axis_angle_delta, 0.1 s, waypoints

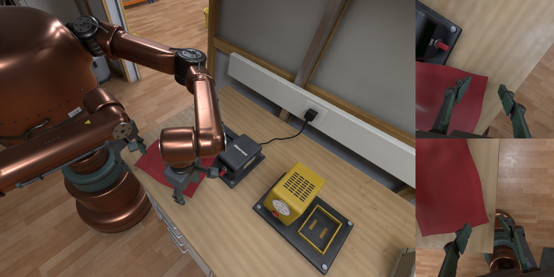R 423 128 933, -2 6 -100, 29 -96 -6, 72. L 644 195 933, -2 7 -100, 29 -96 -7, 73. Camera 878 34 1557, -43 44 -78, 69 73 3

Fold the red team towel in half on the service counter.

right position: 0.1 0.0 -2.3; rotation: 0.08 0.21 -0.97 0.2; gripper: 3.2
left position: 0.0 0.2 -2.3; rotation: -0.21 0.05 -0.98 0.2; gripper: 3.2
